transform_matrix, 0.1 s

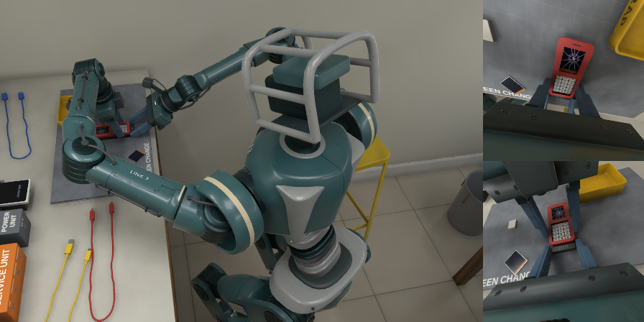R 523 138 26, 41 68 -61, 85 -52 0, 47. L 546 175 33, -11 -18 -98, 86 -52 0, 48. Base. Camera -314 570 921, 44 -49 -75, -69 -72 6
right matrix: 0.315 0.854 0.414 0.523 0.522 -0.520 0.676 0.138 0.793 0.003 -0.610 0.026; gripper: 0.047
left matrix: 0.507 0.855 -0.106 0.546 0.835 -0.518 -0.183 0.175 -0.211 0.005 -0.977 0.033; gripper: 0.048
base: 0.000 0.000 0.000

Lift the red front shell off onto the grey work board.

right matrix: 0.318 0.854 0.412 0.523 0.525 -0.521 0.673 0.138 0.789 0.002 -0.614 0.023; gripper: 0.037
left matrix: 0.506 0.856 -0.105 0.547 0.836 -0.517 -0.185 0.175 -0.213 0.005 -0.977 0.042; gripper: 0.038
